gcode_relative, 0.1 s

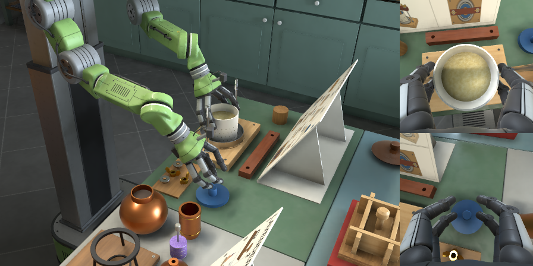R 597 -220 879, 62 17 -77, 26 -97 0, 38, tips 18 -27 146, 18 27 146, -18 27 147, -18 -27 147. L 490 28 901, 53 -7 -84, -14 -99 -1, 117, tips 19 66 147, 18 -66 147, -18 -66 147, -18 66 147. Base. Camera 1012 -1087 1676, -39 73 -56, 88 48 1

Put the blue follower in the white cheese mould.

T1 G91 G1 X0.0 Y0.0 Z0.0 A0.0 B0.0 C0.0 S37.9
T2 G91 G1 X0.3 Y0.4 Z3.7 A0.0 B0.0 C0.0 S116.4
